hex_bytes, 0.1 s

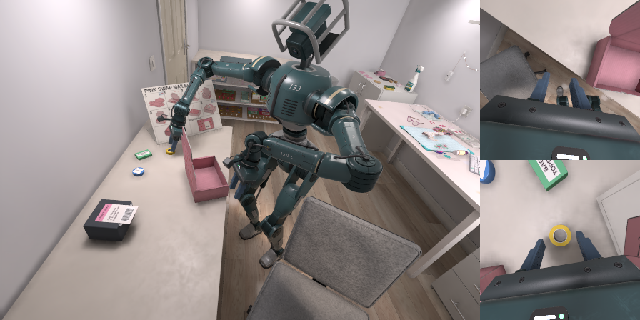R -291 689 976, -28 95 -12, -37 0 93, 61. L 39 580 576, -24 97 -9, -35 0 94, 40. Base. Camera 1551, 6 61 79, 100 -10 0

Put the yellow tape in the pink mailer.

7FF803863800800800712800800800800800800A39800800800
